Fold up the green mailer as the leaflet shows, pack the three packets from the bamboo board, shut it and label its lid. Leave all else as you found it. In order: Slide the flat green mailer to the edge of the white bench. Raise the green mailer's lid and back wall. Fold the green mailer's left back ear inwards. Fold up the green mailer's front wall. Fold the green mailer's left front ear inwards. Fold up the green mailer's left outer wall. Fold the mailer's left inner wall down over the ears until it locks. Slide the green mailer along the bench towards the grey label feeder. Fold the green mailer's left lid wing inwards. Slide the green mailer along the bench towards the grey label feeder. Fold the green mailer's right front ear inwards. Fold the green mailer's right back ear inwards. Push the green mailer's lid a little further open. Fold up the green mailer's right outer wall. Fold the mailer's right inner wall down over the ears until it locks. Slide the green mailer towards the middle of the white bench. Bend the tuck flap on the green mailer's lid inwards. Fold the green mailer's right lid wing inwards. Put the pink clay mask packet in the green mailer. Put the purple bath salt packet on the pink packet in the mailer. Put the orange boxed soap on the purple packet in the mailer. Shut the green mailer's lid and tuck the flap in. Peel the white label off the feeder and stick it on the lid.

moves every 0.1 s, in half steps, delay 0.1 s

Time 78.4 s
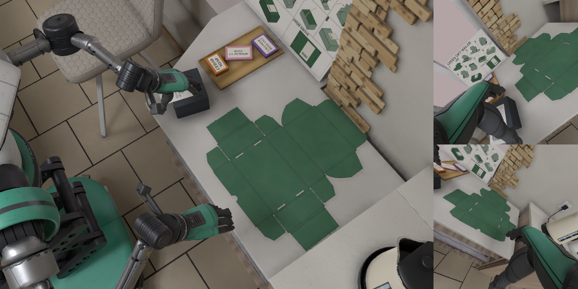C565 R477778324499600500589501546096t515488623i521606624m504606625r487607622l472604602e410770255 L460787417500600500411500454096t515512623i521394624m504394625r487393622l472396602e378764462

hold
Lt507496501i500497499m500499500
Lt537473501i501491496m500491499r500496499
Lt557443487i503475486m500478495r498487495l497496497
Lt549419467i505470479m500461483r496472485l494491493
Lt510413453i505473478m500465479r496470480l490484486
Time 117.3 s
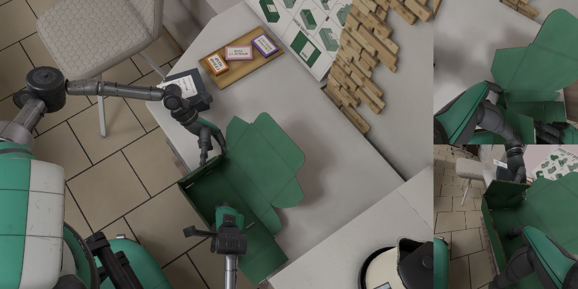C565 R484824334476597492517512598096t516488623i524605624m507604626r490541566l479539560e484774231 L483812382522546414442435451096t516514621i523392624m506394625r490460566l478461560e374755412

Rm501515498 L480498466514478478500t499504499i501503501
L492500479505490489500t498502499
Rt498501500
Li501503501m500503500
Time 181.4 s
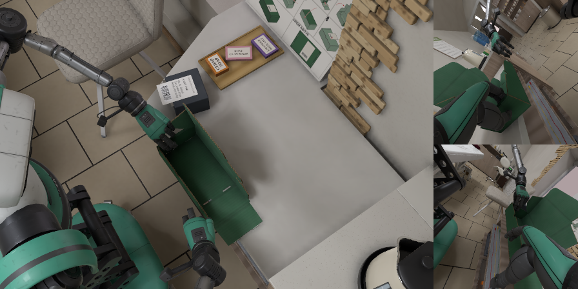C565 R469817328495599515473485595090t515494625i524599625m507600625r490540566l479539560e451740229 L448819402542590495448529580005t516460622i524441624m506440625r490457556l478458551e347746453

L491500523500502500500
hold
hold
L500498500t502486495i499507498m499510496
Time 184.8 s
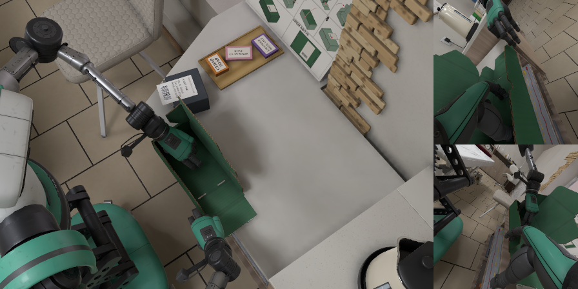C565 R474822330494599514461484591090t515494625i524599625m507600625r490540566l479539560e453750233 L460825390516598515422503562068t514495625i522414626m506411625r490460566l479461560e371751448

L496528504i504491500
Lt502501500i504491500e508502497
Li504491500
Li504490499
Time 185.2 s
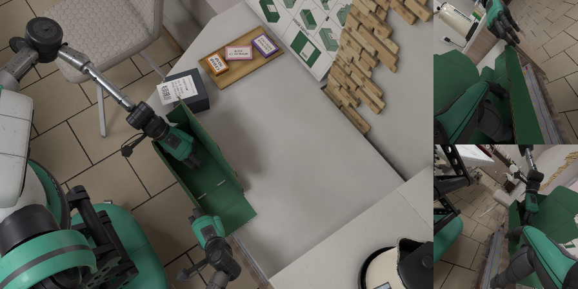C565 R474822330494599514461484591090t515494625i524599625m507600625r490540566l479539560e453750234 L460825390515598515422503562068t515495624i523413626m506411625r490460566l479461560e371750448

R502500500
R498500500 Li504489499
R498500502500496500500 Lt502502500
R520502514498492500500 Li504489499
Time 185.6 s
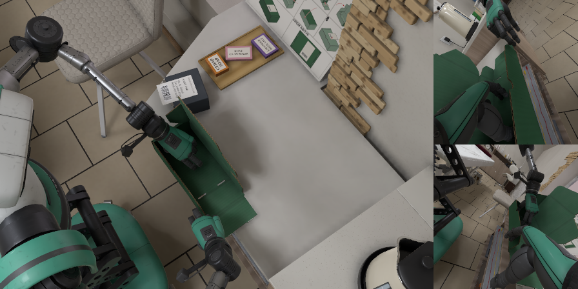C565 R474821330494599514461484591090t515494625i524599625m507600625r490540566l479539560e453750233 L460825390515598515422503562068t515495624i524413625m506411625r490460566l479461560e371750448

R542502531498490500500 Li504488499
R549500545496486498500e530548555
R544496551494480497500m499500500e536542564 Lt502503500i504488499
R533496557494478497500 Li504487499
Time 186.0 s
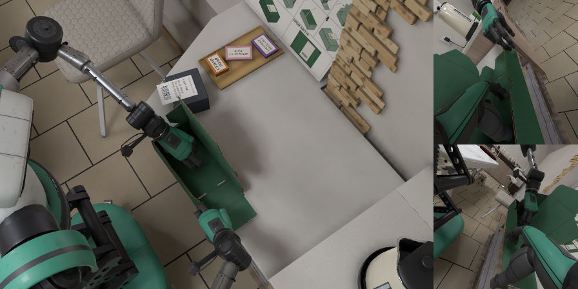C565 R480821335493599512454486588090t515494625i524599625m507599625r490540566l479539560e457757240 L460825390515598515422503562068t515495624i524412625m506411625r490460566l479461560e371750448

R519496562496480496500
R501496562496480496500
R483498560493478495500
R468498552493476495500m499502500 Lt501503500
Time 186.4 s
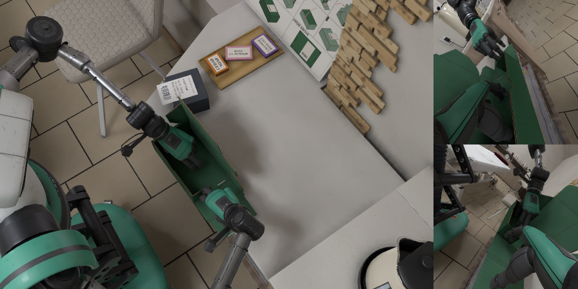C565 R483820347493599508440490580090t515494625i524599625m506598625r490540566l479539560e464765255 L460825390515598515422503562069t515495624i524411625m506411625r490460566l479461560e371750448

R466492536498482496500 Li503488499
R499464490504508504500 Lt501504500
R540442443511536509500i501503499m501500500
R573460419517552506500
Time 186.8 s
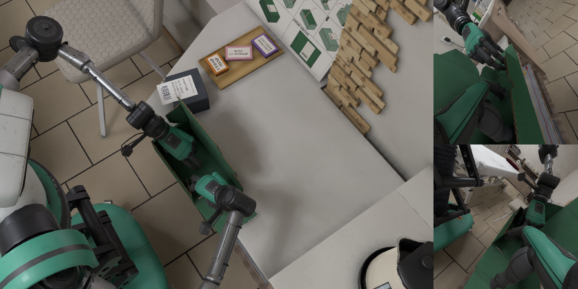C565 R479817353495600505434492574090t515494625i523598626m505600625r490540566l479539560e466766260 L460825390515598515422503562070t515495624i524409626m506411625r490460566l479461560e371750448

R590494423516554500500e468454415 Li503494499
R601520454513550494500i500499500 Lt501498501i500498500m500502500
R608536492509542491500 Lt501492500i500503500m500504499r500499498l500500498
R607544534503530488500 Lt501487500i499506501m500506499r500500497
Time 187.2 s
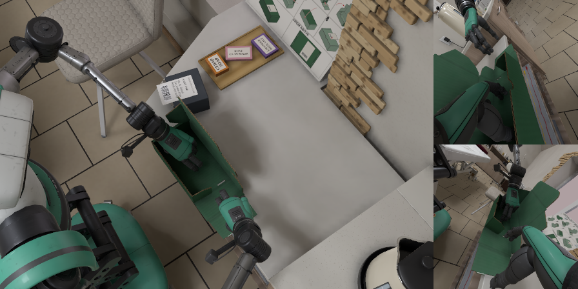C565 R496813339499598518465483592091t515494625i524600625m507600625r490540566l479539560e460758244 L460825390515598515422502562072t514495624i524405625m506411625r490460566l479461560e372750448

R590544562499520488500 Lt502485500i500508501m500505500r500500497l501500497
R528530569497512492500 Lt502488500m500502500r500500497
R466516554497508494500 Lt502491500i501506500m500499500r500500497l501499497
R436504521498506496500e491486471 Lt502494500m500497500r500500497
